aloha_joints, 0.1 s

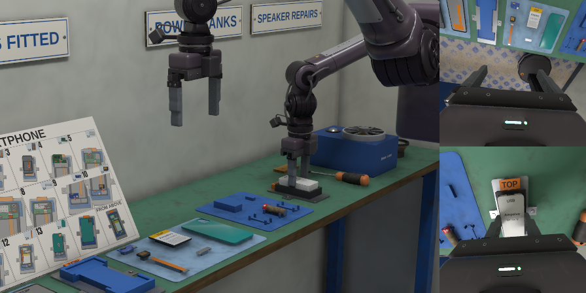R joints 90 37 -114 89 -65 0 -32, 500 -196 40, 0 0 -100, -10 -99 0, 48. L joints -11 135 12 109 -70 40 126, 424 381 328, 0 0 -100, 0 -100 0, 110. Torso joints 753. Base. Camera -376 1479 614, 54 -80 -25, -83 -56 1
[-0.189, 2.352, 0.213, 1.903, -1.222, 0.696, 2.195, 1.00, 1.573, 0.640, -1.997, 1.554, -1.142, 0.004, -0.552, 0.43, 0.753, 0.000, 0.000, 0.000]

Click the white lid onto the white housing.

[-0.201, 2.358, 0.218, 1.894, -1.219, 0.700, 2.195, 1.00, 1.551, 0.629, -2.005, 1.531, -1.122, -0.001, -0.561, 0.34, 0.752, 0.000, 0.000, 0.000]
